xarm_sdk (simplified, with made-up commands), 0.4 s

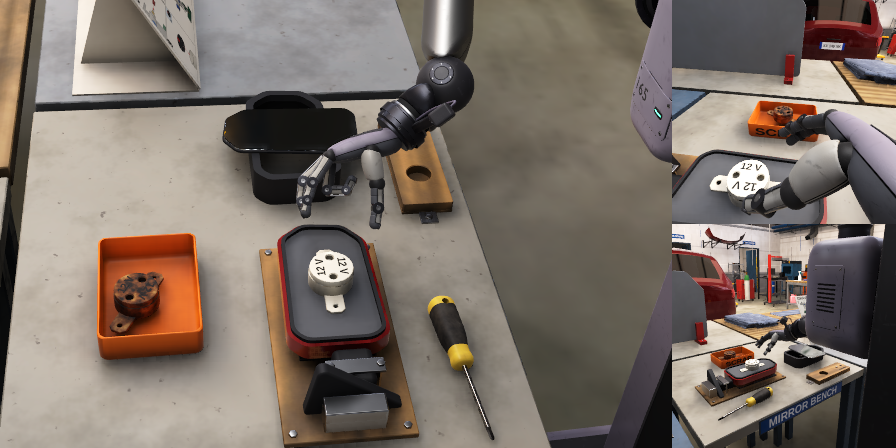R 441 -65 125, 26 68 -68, 95 -30 6, 69, tips 13 -2 105, 20 80 106, 5 80 106, -9 34 55. Base. Camera 665 871 969, -17 -73 -67, -98 18 6
arm.set_servo_cartesian([441.2, -65.4, 125.4, 175.0, -46.9, 76.0])
arm.set_gripper_position(733)
arm.move_thumb(13.0, -1.7, 104.8)
arm.move_index(19.9, 80.4, 105.6)
arm.move_middle(5.2, 80.4, 105.7)
arm.move_ring(-8.5, 34.1, 55.3)
base.move(0.0, 0.0, 0.0)

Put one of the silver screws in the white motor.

arm.set_servo_cartesian([439.5, -68.2, 128.9, 174.5, -45.9, 76.9])
arm.set_gripper_position(734)
arm.move_thumb(13.0, -1.6, 104.8)
arm.move_index(19.9, 80.6, 105.5)
arm.move_middle(5.2, 80.2, 105.7)
arm.move_ring(-8.5, 34.2, 55.4)
